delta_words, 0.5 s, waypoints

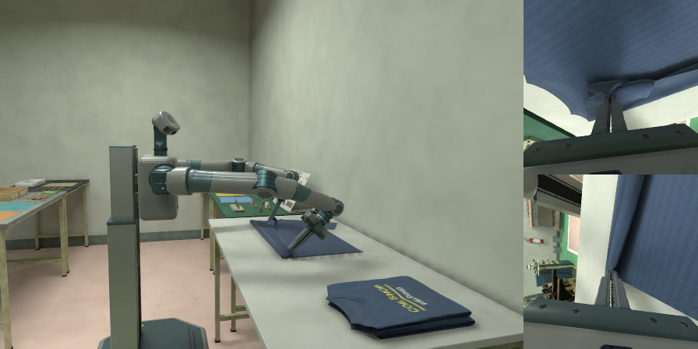R 136 479 1493, -71 68 -18, 65 74 17, 4. L 63 459 2004, -43 90 3, -8 0 -100, 4. Base. Camera 520, 0 11 99, 100 -1 0

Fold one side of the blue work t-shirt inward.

R right 4 down 5 away 1 tipnear 1 tipleft 1 close 4 L right 14 down 24 away 4 cw 3 tipleft 2 open 1
